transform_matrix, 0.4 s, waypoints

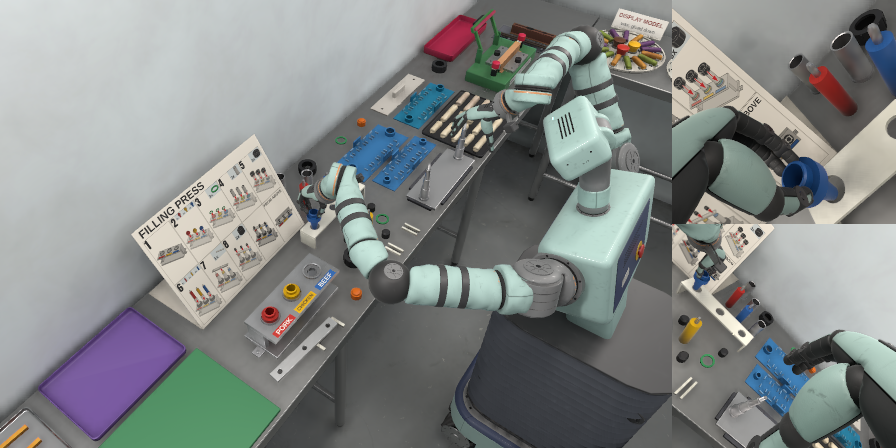R 405 10 344, 0 0 -100, 100 0 0, 81, tips 13 -10 103, 18 89 104, 3 90 105. L 705 249 114, 0 0 -100, -100 -2 0, 21, tips 13 -22 104, 18 -56 105, 3 -55 105. Base. Camera 60 1016 1181, 40 -53 -75, -80 -60 0
right matrix: -0.001 1.000 -0.003 0.405 1.000 0.001 -0.002 0.010 -0.002 -0.003 -1.000 0.344; gripper: 0.081; thumb: 0.013 -0.010 0.103; index: 0.018 0.089 0.104; middle: 0.003 0.090 0.105
left matrix: 0.019 -1.000 0.002 0.705 -1.000 -0.019 -0.001 0.249 0.001 -0.002 -1.000 0.114; gripper: 0.021; thumb: 0.013 -0.022 0.104; index: 0.018 -0.056 0.105; middle: 0.003 -0.055 0.105
base: 0.000 0.000 0.000

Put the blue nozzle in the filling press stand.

right matrix: 0.000 1.000 -0.002 0.405 1.000 0.000 -0.001 0.010 -0.001 -0.002 -1.000 0.344
left matrix: 0.011 -1.000 0.006 0.664 -1.000 -0.011 -0.008 0.303 0.008 -0.006 -1.000 0.163; gripper: 0.006; thumb: 0.014 -0.031 0.102; index: 0.018 -0.050 0.104; middle: 0.004 -0.053 0.105
